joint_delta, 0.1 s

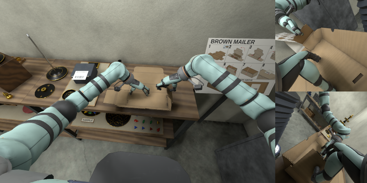R joints 51 41 -44 90 115 -81 -27, 469 -89 99, 0 8 -100, -3 100 8, 26, tips 13 13 91, 13 66 91, 5 37 63. L joints 46 22 -36 72 97 -84 -32, 495 46 12, 1 -3 -100, -2 100 -3, 81, tips 13 11 103, 18 -90 104, 3 -90 105. Torso joints 308. Base. Head 6 50. Camera 96 10 578, 59 7 -80, 10 -99 -1

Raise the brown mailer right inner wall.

R484533519498535485469498t500501500i500500500m500499500 L504490491475489499495499t499497501i500500500m499498501 T499 B500500500
